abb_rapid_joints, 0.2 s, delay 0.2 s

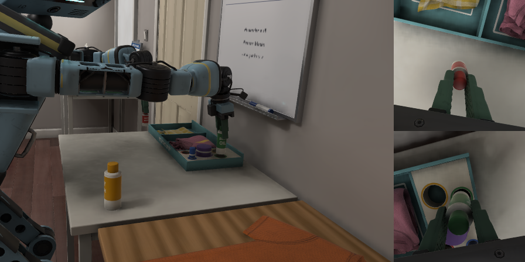R joints 114 3 -84 37 78 -82 34, 707 -95 901, 17 1 -99, 0 -100 -1, 32. L joints 109 49 -78 110 -99 93 -121, 508 236 919, 11 0 -99, -1 -100 0, 17. Torso joints 392. Base. Camera 130 -1210 1248, 38 89 -26, 92 -37 7
T_ROB_R: MoveAbsJ [114.3,3.5,-83.8,37.3,78.2,-82.5,34.1], vmax, fine, tool0;
T_ROB_R: g_MoveTo 32.3;
T_ROB_L: MoveAbsJ [109.1,49.3,-78.3,109.7,-99.3,93.0,-121.2], vmax, fine, tool0;
T_ROB_L: g_MoveTo 16.8;
Set_torso [392.3];
Set_base [0.0,0.0,0.0];

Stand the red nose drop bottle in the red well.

T_ROB_R: MoveAbsJ [113.9,3.6,-83.8,37.3,78.0,-82.1,34.0], vmax, fine, tool0;
T_ROB_R: g_MoveTo 29.3;
T_ROB_L: g_MoveTo 13.2;
Set_base [0.0,0.2,0.0];
